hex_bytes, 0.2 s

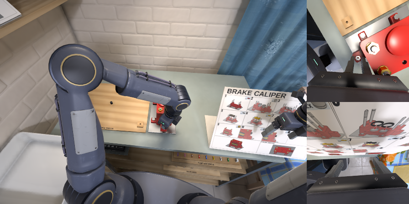R 493 495 241, -1 100 0, 100 1 -8, 92. L 57 571 331, -14 99 9, 61 1 79, 20. Base. Head 12 50. Camera 1462, 0 77 64, 100 0 0

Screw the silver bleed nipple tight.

8008008008008008002A37FC8067FD8058147A7FFF800800800800800
